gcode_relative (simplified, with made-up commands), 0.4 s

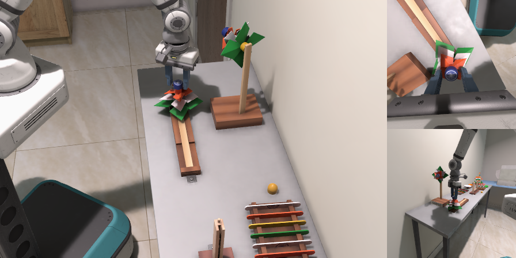R 332 -365 116, 0 0 -100, -14 99 -1, 39. Base. Camera -632 -935 1037, 63 34 -70, 48 -88 0

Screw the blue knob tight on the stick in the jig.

G91 G1 X0.1 Y0.0 Z19.7 A0.0 B0.0 C0.1 S80.5
